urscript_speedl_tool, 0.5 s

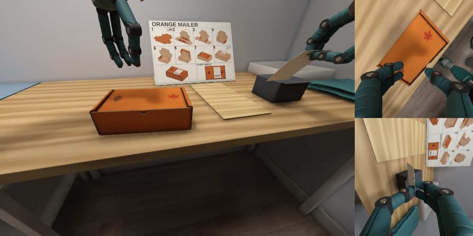R 326 29 335, -6 63 77, -12 -77 62, 0, tips 0 -5 144, 12 8 146, -12 9 146. L -106 37 303, 13 99 -4, 68 -12 -72, 42, tips 0 31 146, 12 -29 147, -12 -29 147. Base. Head 0 32. Camera 995, 0 53 85, 100 0 0

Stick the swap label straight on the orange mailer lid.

speedl(in_tool([0.234, -0.003, -0.032, -0.09, -0.05, 0.04]), a=5) # right
rq_move(255) # right
set_thumb([0.000, 0.000, 0.000]) # right
set_index([0.000, 0.000, 0.000]) # right
set_middle([0.000, 0.000, 0.000]) # right
speedl(in_tool([0.108, -0.033, -0.023, 0.24, -0.07, -1.13]), a=5) # left
rq_move(176) # left
set_thumb([0.000, 0.000, 0.000]) # left
set_index([0.000, -0.003, 0.001]) # left
set_middle([0.000, -0.003, 0.001]) # left
set_base([0.000, 0.000, 0.000])
set_head([0.00, 0.00])
